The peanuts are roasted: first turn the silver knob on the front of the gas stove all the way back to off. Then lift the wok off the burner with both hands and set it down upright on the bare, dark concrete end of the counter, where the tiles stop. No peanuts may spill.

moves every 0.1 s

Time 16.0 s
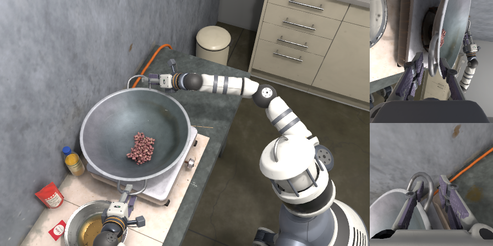C556 R464770489421544543561554557032e575748450 L455768361512553584503415553034e503755278

hold
hold
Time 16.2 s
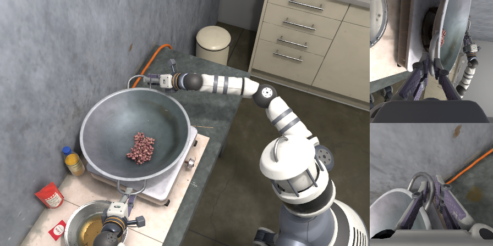C556 R464770488421543543561554558014e576748450 L455768361512553584502415553010e503755278

hold
hold
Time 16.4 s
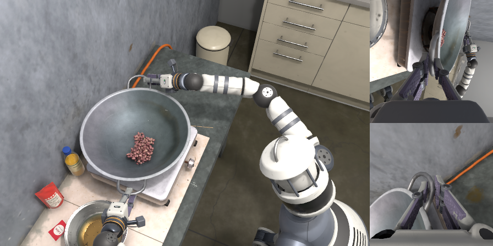C556 R464770488420543542560554559013e576748451 L455768361512553584502415553010e503755278

hold
R500499501 L500498500
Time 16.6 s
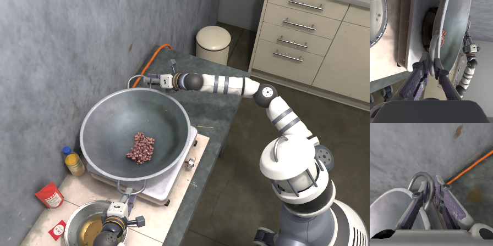C556 R464770489420543542560554559013e576748451 L455768361512553584502415553010e503755278

R500496501 L500496500
R501490501 L501490500
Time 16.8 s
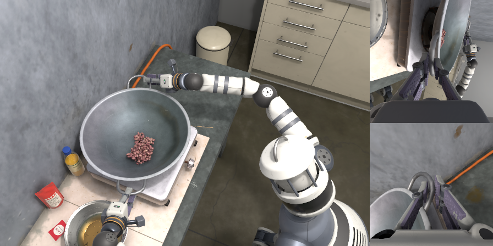C556 R464770489420543542560554559013e576748451 L455768362512553584502415553010e503754278

R503483501 L503484500
R504475500 L505477499
